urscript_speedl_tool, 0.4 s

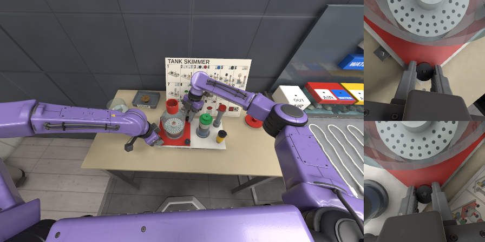R 33 559 427, -21 95 -23, -74 0 68, 25. L -111 558 294, 26 95 18, 58 0 -81, 26. Base. Head -3 54. Camera 1383, 0 81 59, 100 0 0

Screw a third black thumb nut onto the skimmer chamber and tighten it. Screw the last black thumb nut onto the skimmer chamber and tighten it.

speedl(in_tool([0.000, 0.000, -0.004, 0.01, 0.00, 0.01]), a=5) # right
rq_move(255) # right
speedl(in_tool([-0.001, -0.004, 0.000, 0.00, 0.00, 0.00]), a=5) # left
rq_move(255) # left
set_base([0.000, 0.000, 0.000])
set_head([0.00, 0.00])
